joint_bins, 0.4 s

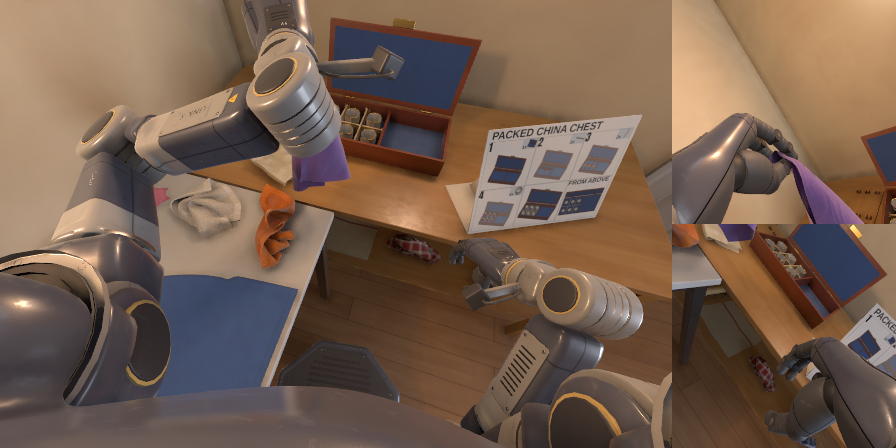R joints 7 -8 11 140 21 -100 -23, 327 -214 968, 0 0 -100, 97 26 0, 46, tips 14 16 124, 24 77 125, 7 77 125, -10 40 66, -21 39 60. L joints 25 83 -67 119 -2 -112 70, 532 142 1282, 74 21 -64, -58 -28 -76, 0, tips 16 -52 120, 26 -58 126, 4 -46 121, -10 -43 56, -22 -41 51. Torso joints 631. Base. Head 9 59. Camera 100 11 1477, 51 8 -86, 16 -99 0

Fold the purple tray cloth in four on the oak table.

128 128 128 128 128 128 128 122 128 128 128 128 128 128 128 128 128 128 128 128 128 128 128 128 128 128 128 128 128 128 0 128 128 128 128 128 128 128 128 128 128 128 128 128 128 128 128 128 128 128 128 128
